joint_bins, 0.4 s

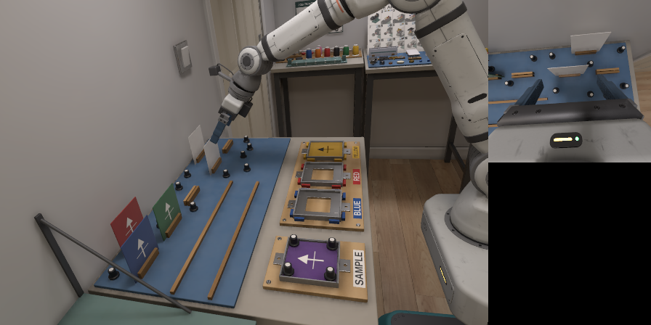R joints 16 23 94 14 30 -23, 701 -160 134, 55 -3 -83, -5 -100 1, 107. Torso joints 415. Base. Camera 403 676 506, 25 -84 -48, -97 -21 -13

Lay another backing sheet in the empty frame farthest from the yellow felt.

128 128 129 133 123 124 249 128 128 128 128
